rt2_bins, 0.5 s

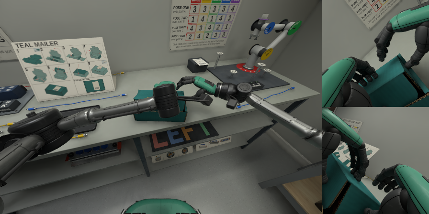R 554 -101 106, 21 68 -70, 44 57 69, 48, tips 15 19 124, 21 82 126, 4 82 125, -13 82 121, -28 84 109. L 506 -33 107, 35 -1 -94, -94 3 -35, 59, tips 15 -9 124, 21 -82 125, 4 -83 125, -12 -79 121, -27 -81 110. Base. Head 0 36. Camera 159 0 416, 70 0 -71, 0 -100 0

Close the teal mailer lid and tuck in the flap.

0 129 123 132 128 128 128 113 128 136 128 128 126 127 128 124 128 128 125 128 128 126 128 128 128 128 128 128 128 148 128 129 128 128 128 128 128 128 128 128 128 128 128 128 128 128 128 128 128 128
